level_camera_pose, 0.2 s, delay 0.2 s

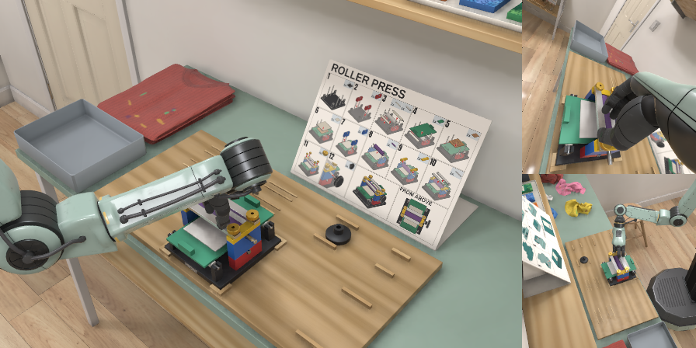R -119 796 876, -5 100 8, -33 -9 94, 28, tips 19 33 148, 30 79 150, 8 80 150, -13 48 80. Base. Camera 965, -3 62 78, 100 4 0
R470699469495600508467491594028t500500500i500500500m500500500r500500500 B500500500

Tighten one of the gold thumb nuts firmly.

R476699466494600507439490579028m500500499
